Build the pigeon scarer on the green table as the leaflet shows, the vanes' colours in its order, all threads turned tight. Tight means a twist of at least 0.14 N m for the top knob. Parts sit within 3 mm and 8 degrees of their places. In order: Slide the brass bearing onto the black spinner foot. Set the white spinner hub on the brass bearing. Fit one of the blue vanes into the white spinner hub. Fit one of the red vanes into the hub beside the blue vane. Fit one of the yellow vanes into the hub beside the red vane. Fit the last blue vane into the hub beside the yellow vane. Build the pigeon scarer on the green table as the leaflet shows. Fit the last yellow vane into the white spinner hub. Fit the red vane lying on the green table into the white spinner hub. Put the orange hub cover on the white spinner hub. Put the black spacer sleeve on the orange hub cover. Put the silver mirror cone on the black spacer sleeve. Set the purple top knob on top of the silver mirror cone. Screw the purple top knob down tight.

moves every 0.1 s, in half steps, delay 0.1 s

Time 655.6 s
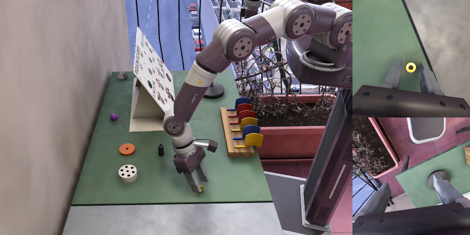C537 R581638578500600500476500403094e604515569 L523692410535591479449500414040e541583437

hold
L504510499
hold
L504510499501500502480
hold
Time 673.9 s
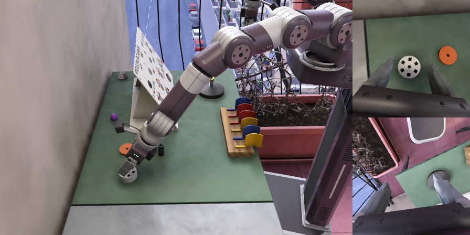C537 R581638578500600500475500403094e604515569 L464682425449585515528500596076e540585435

hold
hold
hold
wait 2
L505496503
hold
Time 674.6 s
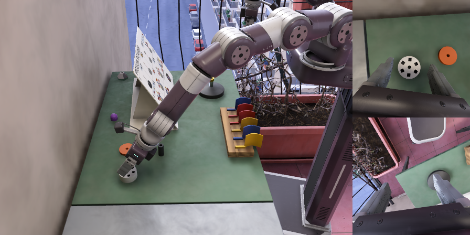C537 R581638578500600500476500403094e604515569 L463682425449585515528500596076e540585435

hold
hold
L498520501
L492540500
L494550502
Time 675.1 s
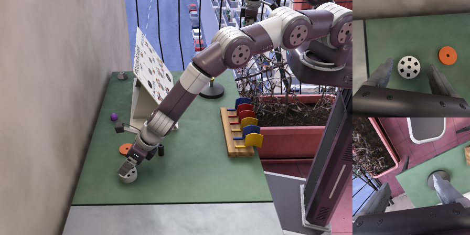C537 R581638578500600500476500403094e604515569 L463685425449585515528500596076e540590436

L498544501
L502526499
hold
L502496499
hold
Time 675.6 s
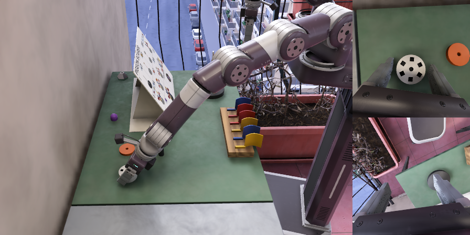C537 R581638578500600501475500403094e604515569 L462692425449585515528500596076e541598436

L502498501500500500479
hold
hold
L502498501498500501495
L503494503
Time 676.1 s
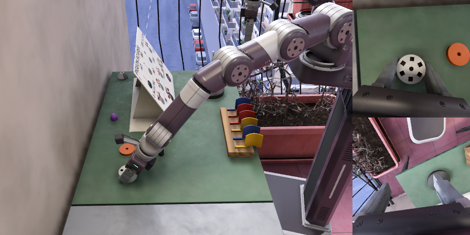C537 R581638578500600500476500403094e604515569 L462693425449585515528500596058e541598436

L506474507500502500500
L510448514500504500500
L527426538500514500500
L545420569500526500500
L562420593500536500500
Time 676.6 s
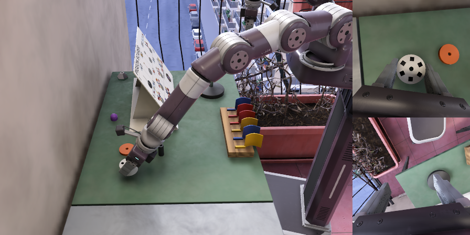C537 R581638578500600501475501403094e604515569 L465682430450585517534501594057e540579438

L570426607501540498500
L574432613501542498500
L576438614501544498500
L578442614502544499500
L579444616502542499500
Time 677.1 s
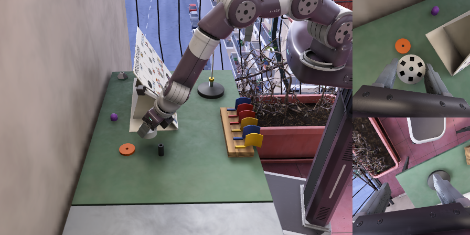C537 R581638578500600501475500403094e604515569 L482665457459585533564501577057e544556449

L579446616502542499500
L581448617501542498500
L581452617501542498500
L581456617502540499500
L582458619502540499500
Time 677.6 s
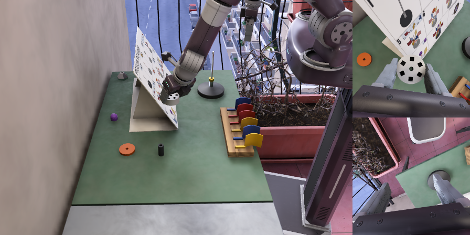C537 R581638578500600500475500403094e604515569 L502652486474585546587500550057e552541463

L584460618501540498500
Re502500499 L583462616501538498500e526462566
L583464616502538499500
L583466616502538499500
L583468616502536499500
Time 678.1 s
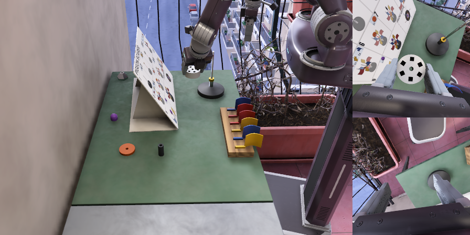C537 R581638579500600501476500403094e604515569 L522643516490585552598500518057e560532480

L580472611502534499500
L575474602502532499500
L559480580502526499500
L542484555502518499500
L522492527
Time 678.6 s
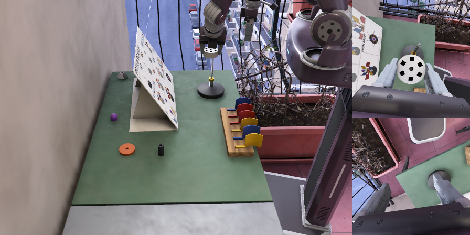C537 R581638579500600500476500403094e604515569 L538637541504585553600500492057e568528492

hold
hold
hold
L502496499
L503498503
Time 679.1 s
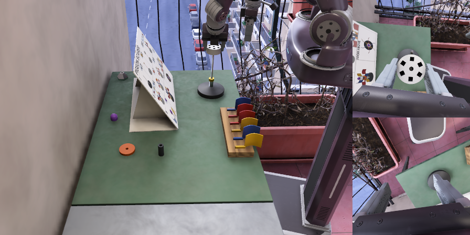C537 R581638579500600500476500403094e604515569 L540636543505585553600500490057e568528493

L506502521
L507508542
L508512554
L508514554
L505518536
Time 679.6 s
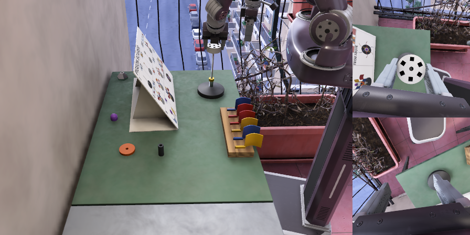C537 R581638579500600500475500403094e604515569 L541639552505585553600500490057e568532500

L504520514
L502524501
L501530498
L502554499
L502572499
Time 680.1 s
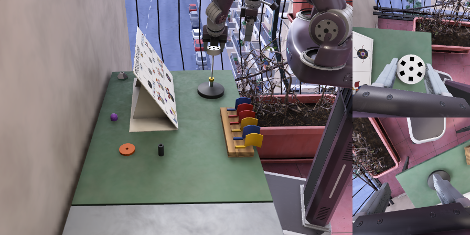C537 R581638578500600500476500403094e604515569 L541646555505585553600500490057e566539503

L502584501
L502588501
L502584501
L502576501
L502556501
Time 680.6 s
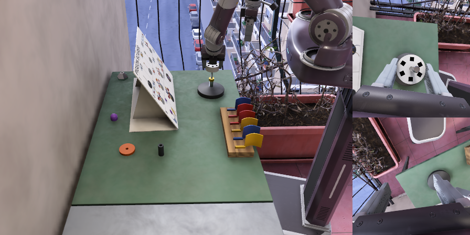C537 R581638579500600500476500403094e605515569 L541667555506585553599500490057e561557507

L502536501
L502516501
hold
hold
R502498499500500500480 L502498501500500500516
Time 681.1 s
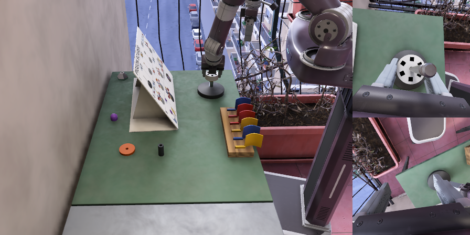C537 R581638579500600500476500403094e605515569 L541674555505585553600500490057e560561508

hold
hold
hold
L500496494
L498484478
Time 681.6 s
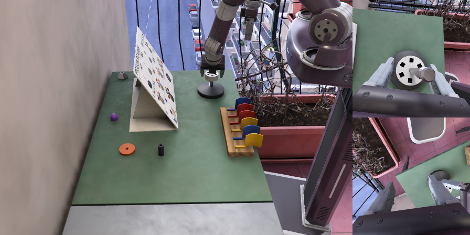C537 R581638579500600500475500403074e605515569 L541674556505585553600500490073e560561508

R500500494500502500500 L496470455
R489506476500512500500 L498462432
R479512452499526498500 L502462415
R465520424501546496500 L512472391
R459528401501562496500 L522484374500498500500
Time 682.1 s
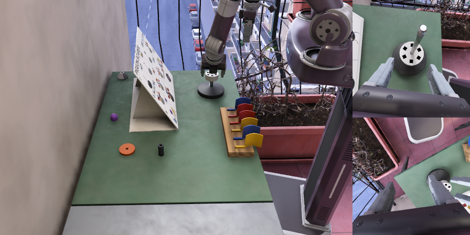C537 R578640573501600500463500407074e599517564 L541666541505585553600500490073e559551495

R461536384503572495500 L530492364
R467542378503576497500e465522455 L533496361498498501500e488482410
R478548378505574497500 L537500362498496499500
R488554377506570498500 L540502363498496499500
R496558379506564498500 L540502365498496499500
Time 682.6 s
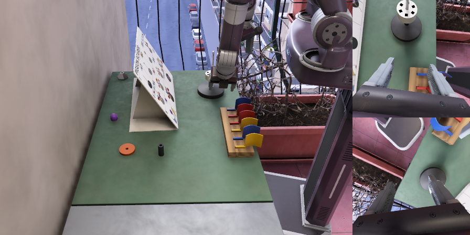C537 R569650543506600503415506447074e588529544 L549665506503584554600500493073e558547471

R501562382504560501500 L542506364496494499500
R505564389502552506500 L547508367496492499500
R507562401499544511500e485552415 L552508368498492499500e514502430
R506550424495532514500e491540434 L556508369496490499500
R502534448493522512500e498520469 L560510370498488499500e547508367
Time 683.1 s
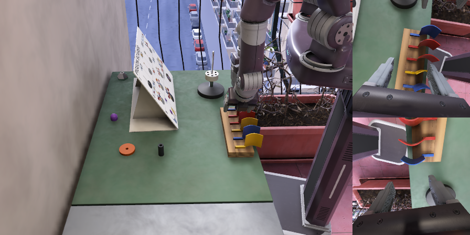C537 R570666515504600504400504491074e583543521 L561666473500585553600500499073e565547440

R503518474e506514490 L571514378498486499500e558512369
R502504491497504503500 L577514384496484499500
L587516392493482498500
L595520398495480497500
L603524404495478497500
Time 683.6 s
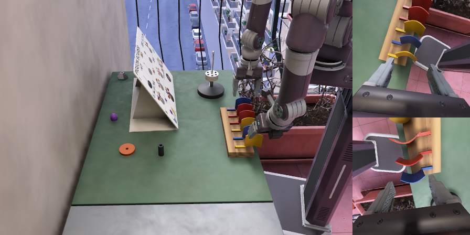C537 R570670510500600500400500498074e584545520 L579669443492585551599501515073e587551410

L607524411495478497500
L607524422495480495500
L602524433497482495500
L582520449497486497500
L557514466497492497500
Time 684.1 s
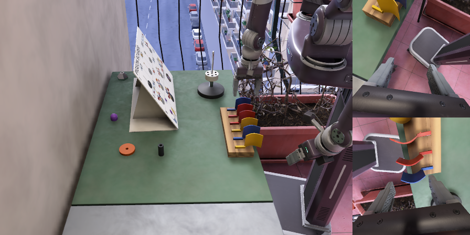C537 R570670510500600500400500498074e584545520 L605675423483586548594501533073e616556397

L528506482497496497500
L511502493
hold
hold
hold
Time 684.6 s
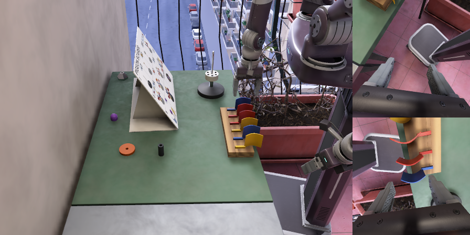C537 R570670510500600500400500498074e584545520 L610677419482587546593500535073e620557397

hold
L499500502
L496500501
hold
hold
hold
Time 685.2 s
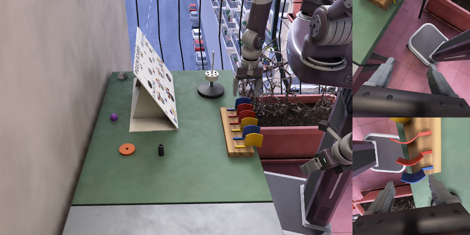C537 R570670510500600500400500498074e584545520 L610677419483587546594500535073e619557396

R497522497
R492544492498502501500
R492554494
R496548499
R501530502500500500500
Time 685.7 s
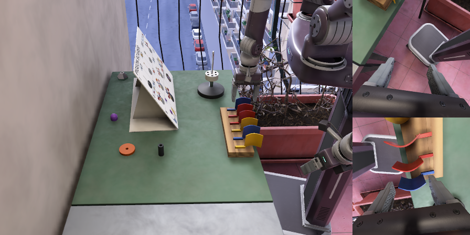C537 R569678508500600500400500499074e581554517 L610677419483587546594500535073e619557396

hold
hold
hold
R501498502500500500483
hold
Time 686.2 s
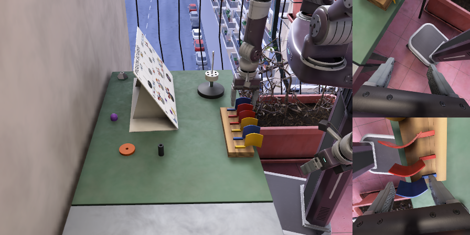C537 R569681508500600500400500499073e580555517 L610677419483587546594500535073e619557396

hold
R501500502500500500496
R501496502
R501480502
R499462502
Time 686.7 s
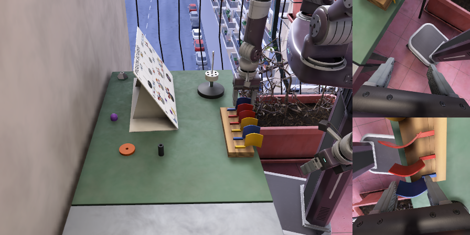C537 R569679508500600500400500499060e581554517 L610677419483587546594500535073e619557396

R496448509501496498500
R493442520502490493500
R483440552502474491500
R473442584502460491500
R473448609498448494500
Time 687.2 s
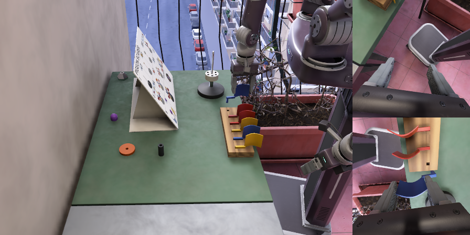C537 R565665518504600501402504482060e581541527 L610677419483587546594500535073e619557396

R479456622497440497500
R487462628496436501500
R493464628497434503500
R495468628497430503500
R491472627497426503500
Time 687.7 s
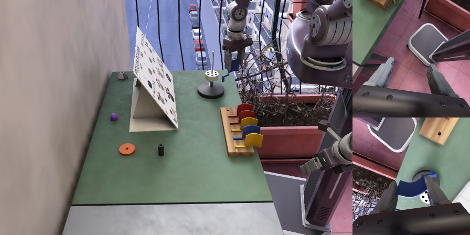C537 R561655550503600499427502432060e582532552 L610677419483587546594500535073e619557396

R476482620499420504500
R458492606499418504500
R436506579501424504500
R420516550501436504500
R426520526501454504500
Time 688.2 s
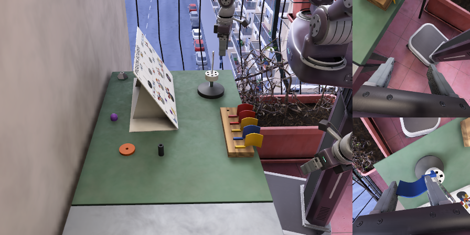C537 R549654573501600499485499401060e579534567 L610677419483587546594500535073e619557396

R444518509501470504500
R469510502
R490504501501494502500
hold
R502500501500500500500
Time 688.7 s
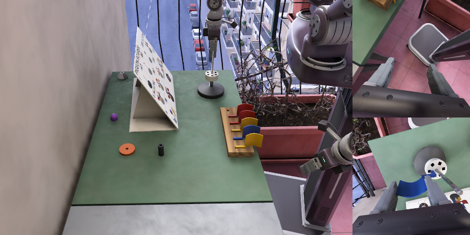C537 R541656573499600499499499400060e576539568 L610677419483587546594500535073e619557396

hold
hold
R499506504502500499500
R498512509504500501500
R500516506
R501518504
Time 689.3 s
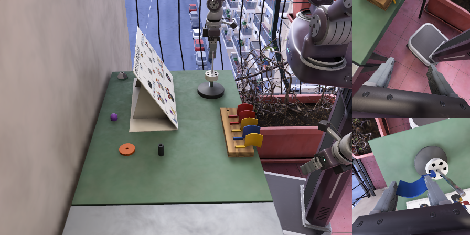C537 R541658574500600501499501400060e575540568 L610677419483587546594500535073e619557396

R501522502
R501526504
R502518501
hold
hold
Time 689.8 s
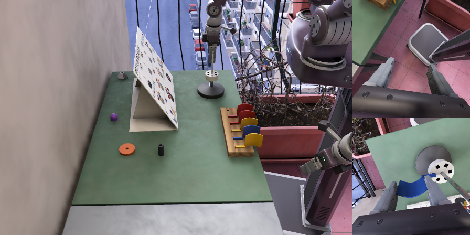C537 R541663574499600501499501400060e573544568 L610677419483587546594500535073e619557396

hold
R501500502500500500515
hold
hold
hold
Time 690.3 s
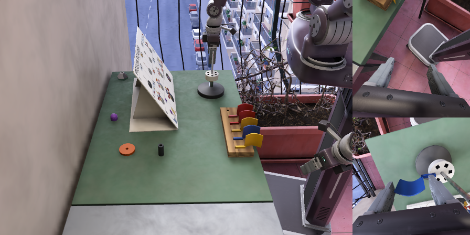C537 R541663574499600502499502400075e573544568 L610677419483587546594500535073e619557396

R503486503
R503464503
R506438500500506500500
R516416500500516500500
R530410490500532500500
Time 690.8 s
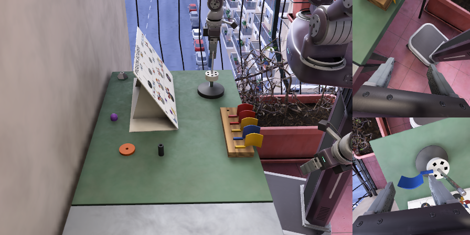C537 R542652574499600502494502400075e578535567 L610677419483587546594500535073e619557396

R547418473498550499500
R551442445498566499500
R550470416499574498500
R542498395499574498500
R535520385498570499500
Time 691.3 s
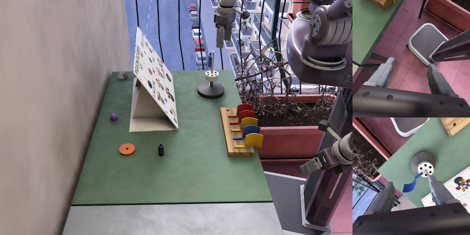C537 R554640558499600502442501419075e590523557 L610677419483587546594500535073e619557396

R531536384498562501500
R529544385498556501500
R528552387498552499500
R528556389498548499500
R529560391499546498500
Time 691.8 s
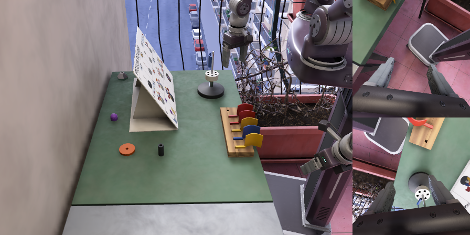C537 R561651528500600502410501457075e587530537 L610677419483587546594500535073e619557396

R531562392499544498500
R532564396500542500500
R532562404499540502500
R527552422497534503500
R520538445495524503500
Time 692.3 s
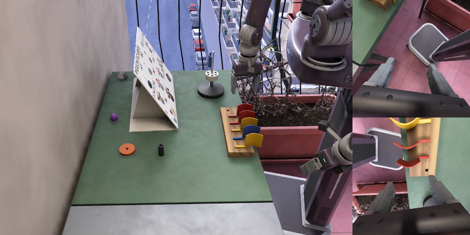C537 R568667503501600502400501491075e587544517 L610677419483587546594500535073e619557396

R512524468497514503500
R507510486
R501502498498502501500
R501500502
hold
